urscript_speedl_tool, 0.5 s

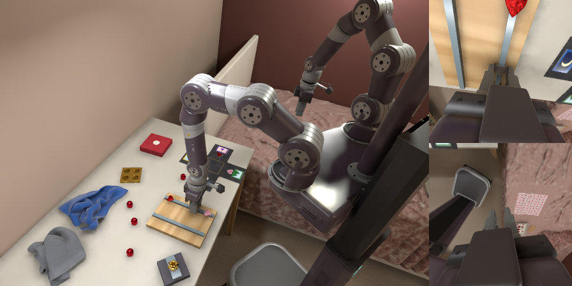R 436 640 1037, 0 100 0, 19 0 98, 20. L 3 877 667, 0 100 0, 37 0 93, 28. Base. Camera 1676, 6 63 77, 100 -9 0

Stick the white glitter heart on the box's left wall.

speedl(in_tool([0.000, 0.000, 0.000, 0.00, 0.00, 0.00]), a=5) # right
rq_move(202) # right
speedl(in_tool([0.001, 0.006, -0.030, 0.00, 0.00, -0.03]), a=5) # left
rq_move(186) # left
set_base([0.000, 0.000, 0.000])
